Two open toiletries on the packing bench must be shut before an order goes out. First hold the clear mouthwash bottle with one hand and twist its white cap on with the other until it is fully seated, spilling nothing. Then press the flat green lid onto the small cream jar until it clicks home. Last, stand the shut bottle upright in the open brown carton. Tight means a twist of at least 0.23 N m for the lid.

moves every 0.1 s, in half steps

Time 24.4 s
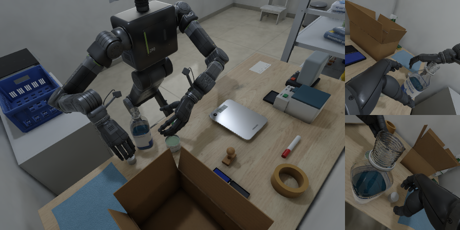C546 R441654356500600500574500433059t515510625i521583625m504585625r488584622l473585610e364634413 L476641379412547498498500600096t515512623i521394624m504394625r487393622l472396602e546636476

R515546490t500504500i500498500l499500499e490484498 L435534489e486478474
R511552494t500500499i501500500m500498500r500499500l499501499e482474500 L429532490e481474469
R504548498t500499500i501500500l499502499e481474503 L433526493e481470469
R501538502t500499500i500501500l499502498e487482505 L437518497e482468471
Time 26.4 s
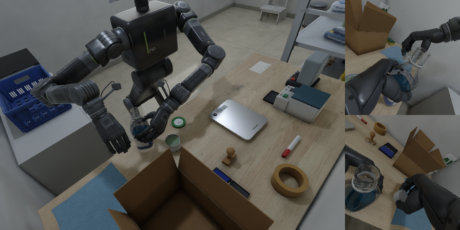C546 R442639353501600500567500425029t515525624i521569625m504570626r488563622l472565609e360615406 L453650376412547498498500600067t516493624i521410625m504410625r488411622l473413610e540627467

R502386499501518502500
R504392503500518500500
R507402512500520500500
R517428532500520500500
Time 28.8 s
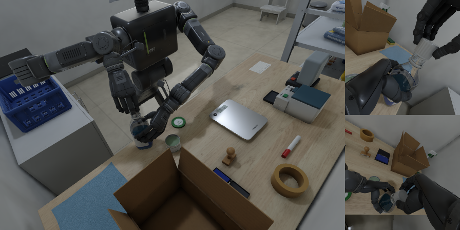C546 R455618376500600500539500408029t515525624i521569625m504570626r488563622l472565609e367584396 L453650376412547498498500600067t515493624i521410625m504410625r488411622l473413610e540627467

R503518501500508500500
R502510499500544500500
R502502499500582500500e562394481
R504498500500606500500
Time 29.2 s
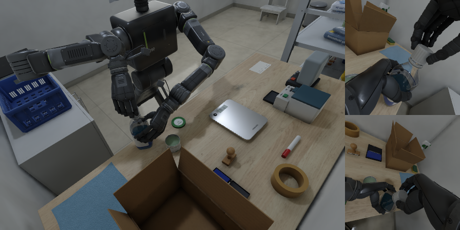C546 R454621376500600501512501401029t515525624i521569625m504570626r488563622l472565609e373574394 L453650376412547498498500600067t515493624i521410625m504410625r488411622l473413610e540627467

R506498499500614500500
R505498497500616500500
R503498496500618500500e610418498
R498498496500616500500
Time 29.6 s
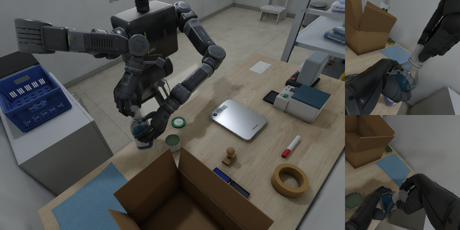C546 R455621375500600500438500422029t514525624i521569625m504570626r488563622l472565609e396552391 L453650376412547498498500600067t515493624i521410625m504410625r488411622l473413610e540628467

R496498497500616500500
R497498499500618500500
R497498499500618500500t505526491m500489496
R497498499499616498500e523510488
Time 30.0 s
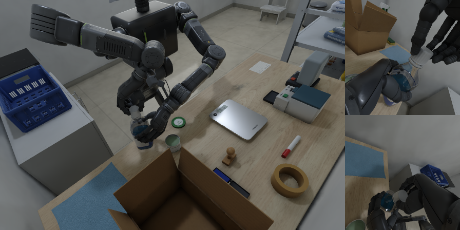C546 R454622375499600500400499492029t514525624i521569625m504570626r488563622l472565609e410547391 L453650376412547498498500600067t515493624i521410625m504410625r488411622l473413610e540627466

R496498500499616498500
R495498503499616498500
R495498503499612498500t503521494i499487496m501491497
R496498502501576497500t501508498i500495499m500497499
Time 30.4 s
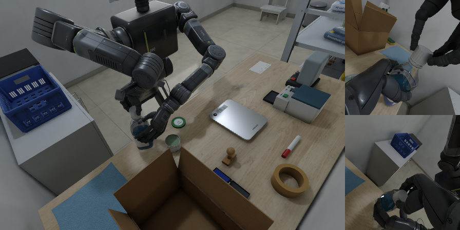C546 R454622375499600499419500558029t515525624i521569625m503570625r488563622l472565609e410549389 L453650376412547498498500600067t515492624i521410625m504410625r488411622l473413610e540627466

Rt500499500i500501500m500501500
R499498503499504498500t500499500i500501500m500501500r500502500l500502500
R501498502498494501500t500499500i500502500m500501500r500503500l500503500
R502498504500460500500t501498500i500502500m500502500r500503500l500503500
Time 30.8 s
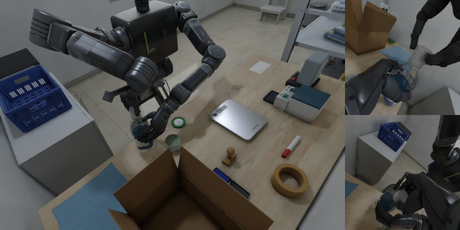C546 R454622375499600499433500575034t514523624i521571626m503572626r488564622l472566609e409550389 L453650376412547498498500600067t515492624i521410625m504410625r488411622l473413610e540627466

R502498504499420498500t501494500i500504500m500505500r500506500l500506500
R502498504499392498500t500493500i500506500m501507500r500511500l500512500e506496503
R502496504500386500500t500495500i500504500m501504500r500511500
R502498504500384500500m500501500
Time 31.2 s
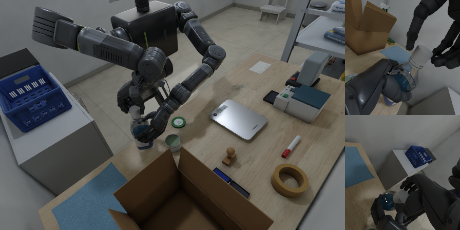C546 R454622375500600500402500519046t515517624i521577626m504579626r488575622l472578609e410549390 L453650376412547498498500600067t515493624i521410625m504410625r488411622l473413610e540628466

R502496504500386500500l500502500
R501498506500386500500m500499500e451506506
R501498506498388501500
R500498504498386501500
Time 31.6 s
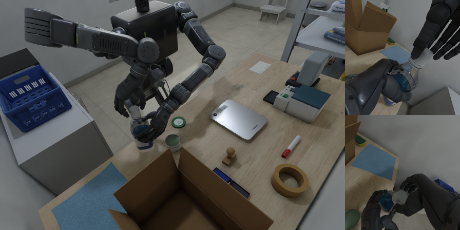C546 R454622375500600500418500443047t515516624i521577626m504578626r488578622l472580609e401549391 L453650376412547498498500600067t515493624i521410625m504410625r488411622l473413610e540627466

R499498503500384500500e400550508 Lt501471496i499517499m501509499
R499496503500386500500
R499498503500388500500
R502498504498388501500
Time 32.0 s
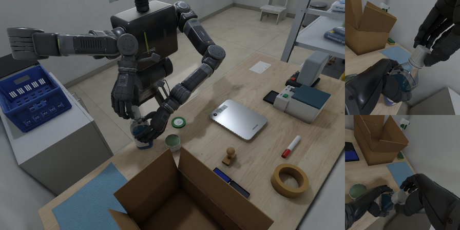C546 R454622375500600501484501401047t515516624i521577626m504578626r488578622l472580609e380562394 L453650376412547498498500600067t515493624i521410625m504410625r488411622l473413610e540627467

R502498504498394501500t500501500i500499500m500498500r500499500l500499500
R502498504498422501500t500507500i500493500m500493500r500493500l500493500
R504498503498458501500t500512500i500488500m500487500r500488500l500488500
R504498503t500511500i500487500m500487500r500488500l500488500
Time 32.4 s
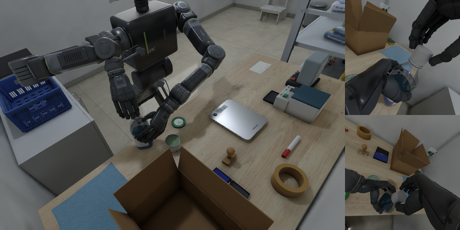C546 R454622376500600500538500408034t515521624i521570626m504570626r488571622l472573609e367584396 L453650376412547498497500600067t515492624i521410625m504410625r488411622l473413610e540627467

R503498501500498500500t500502499i500499499m500500499r500495500l500496500
Rt501513497i499496498m500501498
Rt501520494i499493497m500499497
R501498502t501518496
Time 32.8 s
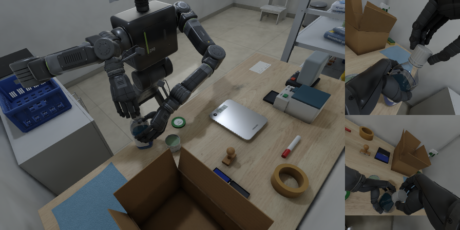C546 R454622375500600500539500408031t515524624i521570625m504570625r488566622l472568609e366585396 L453650376412547498498500600067t516492624i521410625m504410625r488411622l473413610e540627467

R501498502500512500500t501521494i499486496m501493498r500498500l500497500
R501498502500548500500t501522494i499485496m501492498e529428491
R501498502501586502500t502522494e568374482
R504498503501604502500
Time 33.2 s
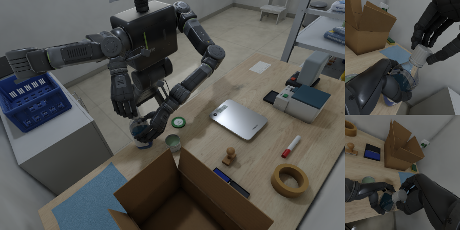C546 R454622376500600501510501400030t514524624i521569625m504569625r488564622l472566609e373572395 L453650376412547498498500600067t516492624i521410625m504410625r488411622l473413610e540627467

R504498500500610500500t504524493i500485496m500492498
R502498499498612501500t504528491i499483496m500491498
R500498500498612501500t505531489i499482495m500490497e603440488
R498498501500612500500t505533488i499481494
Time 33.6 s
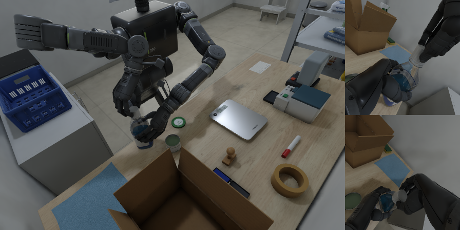C546 R454622375500600500438500422029t514525624i521569625m504569625r488564622l472565609e396551392 L453650376412547498498500600067t516492624i521410625m504410625r488411622l473413610e540627466

R498500501500612500500
R499498503500610500500
R499498503500610500500
R497498504499610498500e526508489
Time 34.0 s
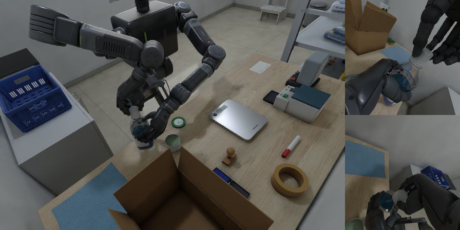C546 R454622375500600500401500488029t511525624i522569625m504569625r488564622l472565609e409548391 L453650376412547498498500600067t515492624i521410625m504410625r488411622l473413610e540627466

R497498504500606500500t509529490i498483495
R498498505500584500500t513532488i498482494m501488496
R500498504500556500500t516532489
R500498504499528498500t519532489m500487496
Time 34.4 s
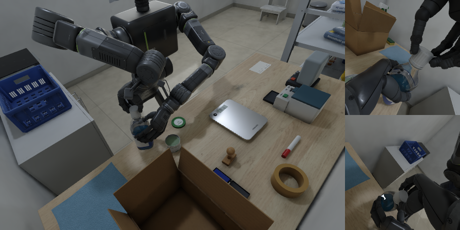C546 R454622375499600500409499541028t505526623i523567625m505570625r488564622l472565609e411549389 L453650376412547499499500600067t513492624i521411625m505410625r488410622l473413609e540628467

R500498504499512498500t520532488
Lt505471497i499517500r499505500l500501500
Rt520533488
Rt521533487
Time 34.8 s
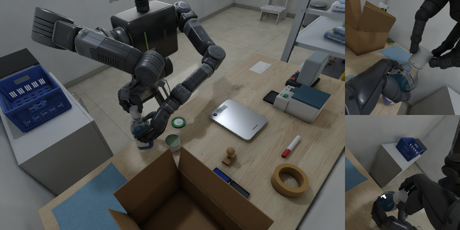C546 R454622376500600500412500548028t507526623i523567625m504570625r488564622l472565609e410549389 L453650376412547499499500600067t513492624i521411626m505410625r487410622l473413609e540628467

hold
Rt521533487
hold
Rt522533486i496482494 Lt506471496i499516499l500502501
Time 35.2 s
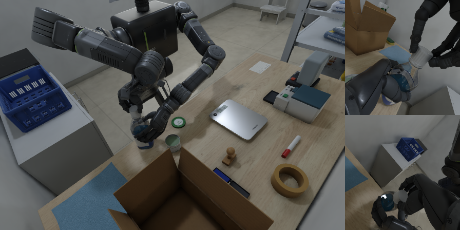C546 R454622376500600500412500548028t509526623i523567625m504570625r488564622l472565609e410549389 L453650376412547499499500600067t513492624i521411626m505410625r487410622l473412609e540628467

hold
hold
R500498504500496500500t513524493i498487496m500491497 L503498501500494500500t504479499i499511500m499506500r500504500l500501500
R500498504500490500500t504507499i500496499m500497499 Lt501494500i500503500m500502500r500501500
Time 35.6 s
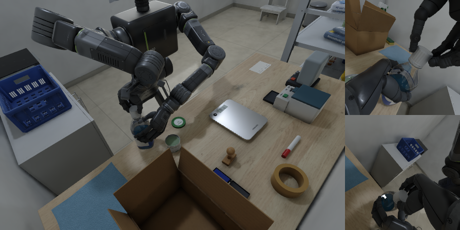C546 R454622376500600500411500546029t511525624i522568625m504570625r488564622l472565609e410549389 L453650377412547499499500600067t514493624i521412626m505411625r487410622l472412610e540628467

R500498504500492500500t500499500i501500500m500501500r500501500l500501500 Lt500501500i500499500m500499500r500499500l500499500
R499496503t500499500i500501500m500502500r500502500l500502500 Li500498500m500498500r500498500l501501500
R499486503t501499500i500502500m500502500r500503500l500503500 Lt500501500i500498500m500498500r500498500l500498500
R498470505500500500500 L501498502t500501500i500498500m500497500r500497500l500497499
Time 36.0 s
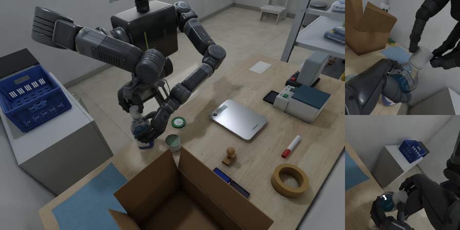C546 R454621376500600500410500543034t510522624i523570625m504572625r488566622l472567609e410549390 L453650376412547497497500600072t514496624i521409626m505409625r487408622l473412609e540627467

R499452514495496503500t501496500i500505500m500505500r500506500l500506500 L513494502t500507500i500494500m500494500r500494500l499492497
R500442525487490505500t503495500i499505500m500504500r500508500l500508500 L531488504t501505500i500496500m500497500r500496500l500495498
R501448536475480509500t504491500i499509500m500508500r500511500l500512500e499466528 L560480507t501508500i500492500m500493500r500493500l500493497e535486515
R502462542467474511500t503498500i499504500m500503500r500505500l500506500 L582474509499500498500t501503500i500495500m500496500r500496500l500497499e549474519
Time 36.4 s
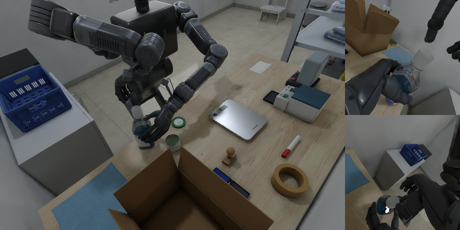C546 R453613378498600494408501538043t512518624i522575625m504576626r488573622l472575609e409543394 L457649376412547497497500600083t514502624i521404626m504404625r487403622l472405607e544626468

R502476542459468513500t502495500i499507500m500507500r500507500l501507500 L588472517499508489500t501507500i500493499m500491500r500493500l499494497e552468520
R500484538454464511500t501498500i499504500m500503500r500504500l500503500 L581474529498516476500t501503500i500497499m500496500r500496500l500497498e547466520
R496490536453462509500t501494501i500507500m500507500r500508500l501505500e510472527 L567482546496526459500t500503500r500498500l500497498e542452514
R495492534453464505500i500504500m500503500e508484514 L553490558493536445500t500499501i499503501m500502500r500503500l500498499e537436510
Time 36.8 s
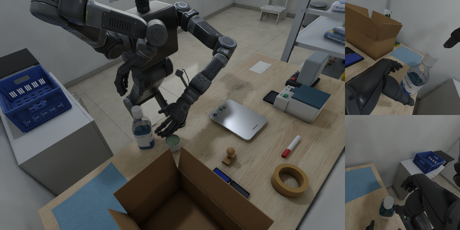C546 R453608385496592460401501512057t515512624i521583625m504584626r488582622l472584610e412535401 L476644382420560504506501600096t515509624i522397625m504396626r487396622l473402605e554619473

R494496528455466501500t500497500i500502500l500503500e509486513 L542496566489540438500t500495501m499500500
R496496522459468499500l500502500e513488511 L539498570486542435500t500490502i500506501m500501500r500503500l499499500
R499496519470476500500e511496503 L540502571481542435500t500499500i500503500m500504500
R500496513481484499500l500501500e509504495 L537508569478544437500t500495501i500501500m500502500r500502500l500501501
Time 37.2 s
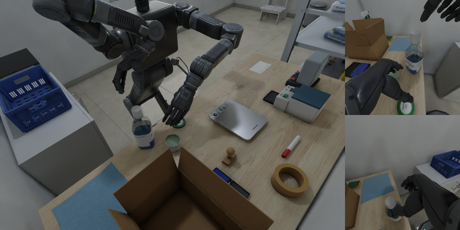C546 R453607389507577437401501490062t515509624i521585625m504586626r488586622l473588609e414533403 L486645395457589515535501594087t515502625i521403626m504398626r487400622l472400605e561604475

R499498507491492500500e503504496 L528520557473542442500t500503499i500499499
L518530542473538449500t500499500m500501500
L506534524478528462500t500492501i500505501m500503500
L499528512484520474500t500501500i500501500m500500499
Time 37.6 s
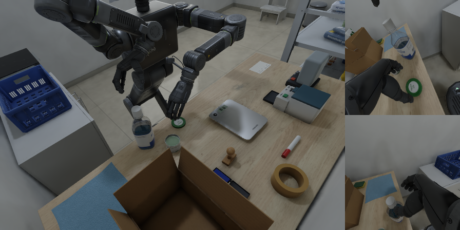C546 R453607389509575434401500486062t515509624i521585625m504586626r488586622l473588609e414534402 L491651404494600504558500582084t515500626i521403626m504401626r487401622l473403606e564597477

L498516505492510489500t500504499i500499500m500501500
R502498504
Lt500503499
L501498502500500500500
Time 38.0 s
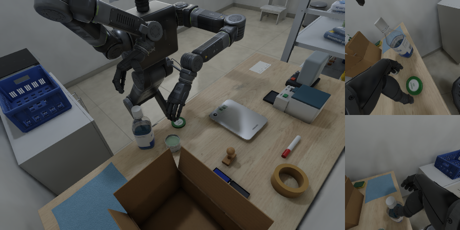C546 R453607389509575434401500486062t515509624i521585625m504586626r488586622l473588609e415534402 L491654404500600500562500579087t515504625i521402626m504401625r487401622l473403606e563597477

hold
hold
L499512503
L500530504
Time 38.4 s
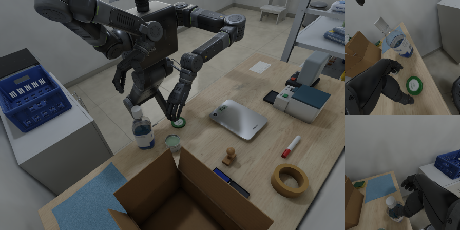C546 R453607389509575434401500486062t515509624i521585625m504586626r488586622l473588609e414534402 L491654404500600500562500579088t515505624i521402626m504402625r487401622l473403606e563598476

L500552504
L502564504498500501500
L499564503
L502552504498500501500e496528500
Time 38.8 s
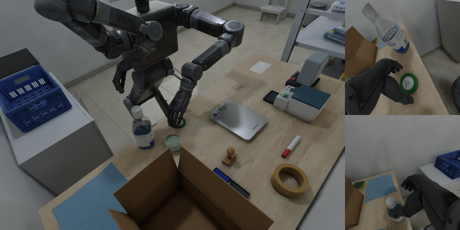C546 R453607389509575434401500486062t515509624i521585625m504586626r488586622l473588609e415534402 L491666404500600500562500579088t515505624i521402626m504402625r487401622l473403606e563605477

L499532503
L501520502
L499508503
hold
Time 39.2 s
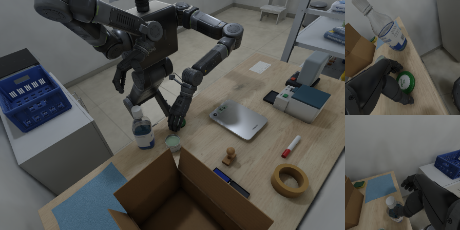C546 R453607389509575434401500486062t515509624i521585625m504586626r488586622l473588609e414534402 L491672404499600499562501579088t515505624i521402626m504402625r487401622l473403606e562608477

hold
L502500504500498500500t500494500i500505500m500506500r500505500l500505502
L501502502t500489500i500510500m500511500r500511500l500511503
L501502502500498500500t500488500i500510500m500512500r500511500l500512503
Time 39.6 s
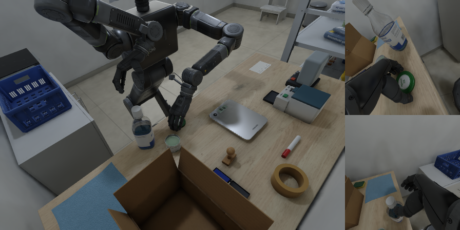C546 R453607389509575434401500486062t515509624i521585625m504586626r488586622l473588609e414534402 L491672404499600499561501579075t515499624i521410626m504408625r487409622l473413610e562608477

Lt500488500i500510500m500512500r500512500l499510500
Lt500488500i500510500m500512500r500511500
L501500502t501496500i500499500m500499500r500503500l499497498
L500484500502502499500t501488500i500502500m500501500
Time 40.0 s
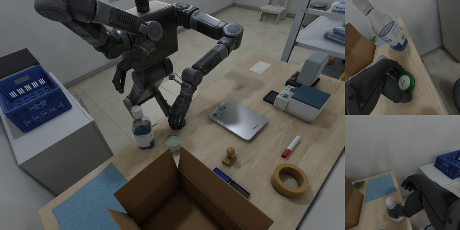C546 R453607389509575434401500486062t515509624i521585625m504586626r488586622l473588609e414534402 L491671404499600499561501580067t515496624i521413626m504413625r487419622l472417609e562608477

L501464497t501479499i500507499m500503499
L498438488t501478499i500511499m500506499
L496424475t500478498i499514499m500510499r500501500l500501500
L493422456r500502500l500502500
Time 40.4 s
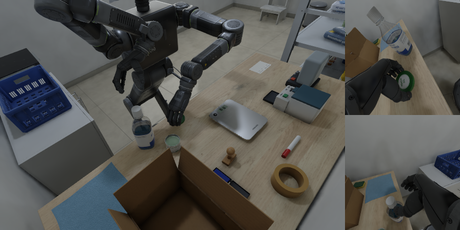C546 R453607389509575434401500486062t515509624i521585625m504586626r488586622l473588609e414534402 L491659400500600500561500579065t515492624i521413625m504412625r487418622l473416609e561602475

L489434438e461464460
L485458420m501510499
L484478406
L483496405
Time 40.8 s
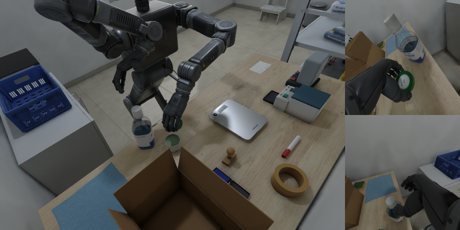C546 R453607389509575434401500486062t515509624i521585625m504586626r488586622l473588609e415534402 L488652383500600500561500579065t515492624i521413625m504412625r487419622l473418609e551598466

L485504413
L488506434
L494506458
L499502480
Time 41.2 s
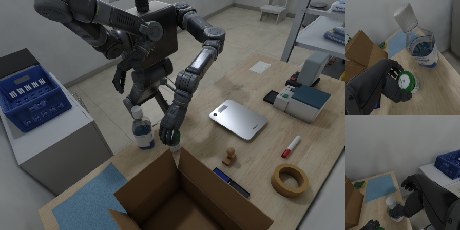C546 R453607389509575434401500486062t515509624i521585625m504586626r488586622l473588609e415533402 L485654370499600501561500579065t515492624i521413625m504412625r487419622l473418609e537602458

L500500496
hold
hold
hold
L499510503498500496500
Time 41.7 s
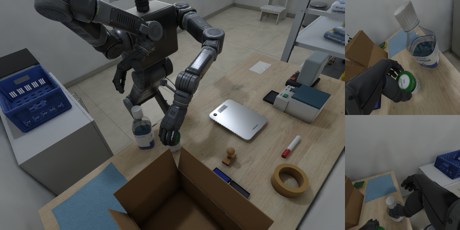C546 R453607389509575434401500486062t515509624i521585625m504586626r488586622l473588609e415533402 L485654370500600500561500579065t515492624i521413625m504412625r487419622l473418609e536602458

L500518504
L500522504498500496500
L502518504
L499518503
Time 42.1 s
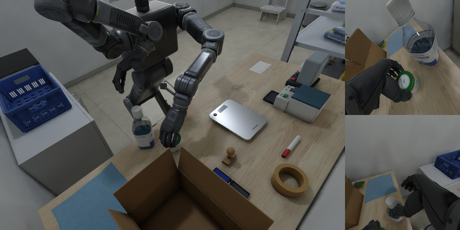C546 R453607389509575434401500486062t515509624i521585625m504586626r488586622l473588609e415533402 L486658370502600499561500579065t515492624i521413625m504412625r487419622l473418609e536604458

L499516503t500483499i500511500m501508499
Lt500494500i500504500m500503500
L501502502500498500500t500501500i500499500m500499500r500499500
Lt500501500i500498500r500498500l500498500
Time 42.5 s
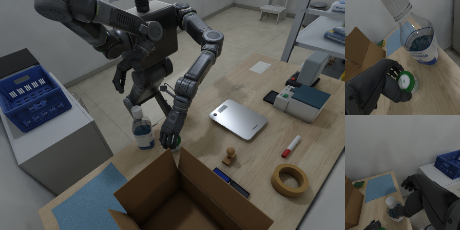C546 R453607389509575434401500486062t515509624i521585625m504586626r488586622l473588609e415533402 L485660370502600499561500579067t515494624i521412625m504412625r487419622l473418609e536605458

L500496504t500501500i500498500m500498500r500497500l500497500
L499478503501502502500t500502500i500498500m500497500r500497500l500497500
L499462498502502504500t500499500i500504500m500503500r500503500l500503500e495480496
L499464498502502504500t500499500i500510500m500510500r500510500l500510500e494478494
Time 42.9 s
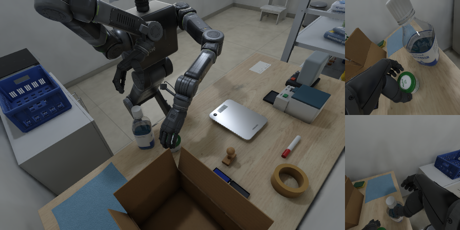C546 R453607389509575434401500486062t515509624i521585625m504586626r488586622l473588609e415534402 L485658370501600499561500579071t515496624i521410625m504409625r487416622l473414609e536604458

L498478501t500499500i500513500m500512500r500512500l500512500e496486497
L499490503i500512500m500512500r500512500l500512500
Li500512500m500512500r500506500l500505500
Lt500499500i500507500r500502500l499500500
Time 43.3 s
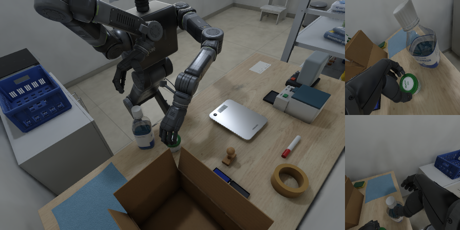C546 R453607389509575434401500486062t515509624i521585625m504586626r488586622l473588609e415534402 L485655369500600500562500579053t515495624i521427625m504426625r487431622l473430609e536602457

Lt500489500i500502500m500500499l500499500
Lt500497500i500502500m500502500r500502500l500502500
Lt500494500i500503500m500504500
L500508504t500492500
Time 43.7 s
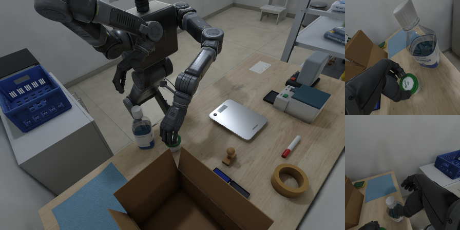C546 R453607389509575434401500486062t515509624i521585625m504586626r488586622l473588609e415534402 L485655369500600500562500579042t515489624i521432625m504431625r487432622l473430609e536602457

L500518504t500486500i500502500m500503500
L502524504t500493500m500501500
L501524502t501491498i500505499m500503499
L499524503t500497500i499500500m500501500
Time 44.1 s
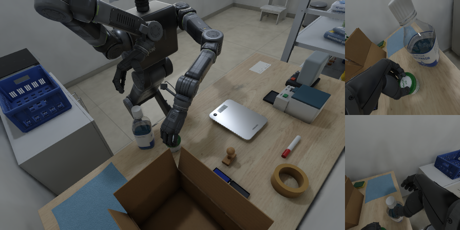C546 R453607389509575434401500486062t515509624i521585625m504586626r488586622l473588609e415534402 L485658369500600500561500579029t515479624i521434625m504434625r487433622l473431609e535604457

L499534503t500496500i500501500
L501532502t501489498i500504499m500501500
Lt502481496i500508498m500504499
R503500496500500500500 Lt502478495i500510498
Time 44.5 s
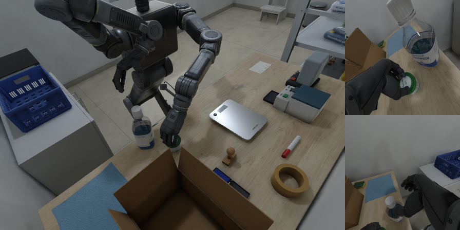C546 R453607390509574434401500486062t515509624i521585625m504586626r488586622l473588609e415534402 L485658370500600500561500579027t515477624i521435625m504435625r487433622l473431609e534605457

L503532501t502479495i500508498m500503499
Lt502484497i500501500m500501500
Lt501493499i500497501m500499501
L502522499t501498500i500495501m500497501
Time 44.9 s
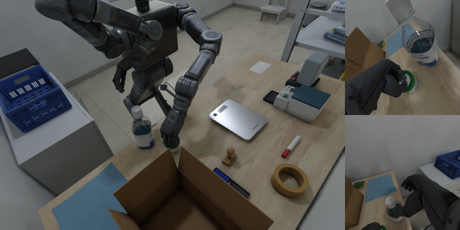C546 R453607390509574434401500486062t515509624i521585625m504586626r488586622l473588609e415534402 L485659370500600500562500579004t516462621i521445622m504440623r487433622l473431609e534605457

L503512501t500506502i500491502m500494502r500499500l500499500
L504492503t499513504i500486504m500491503r500497500l500497500
R502498499 L504466503t499516504i500486504m500490503
L507444510t499514503i500488503m500492502l500498500
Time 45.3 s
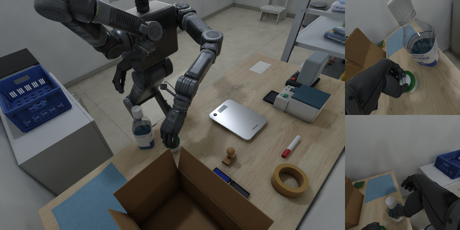C546 R453607389509575434401500486062t515509624i521585625m504586626r488586622l473588609e414534402 L485657369500600500562500579024t515472624i521433625m504432625r487430622l473428609e535604457

L515430524t500506500i500496500m500497500e533456512
L529436546t500501500
L545446567m500501500
R502502499t500503500i500498500m500499500r500498500l500498500 L557456581
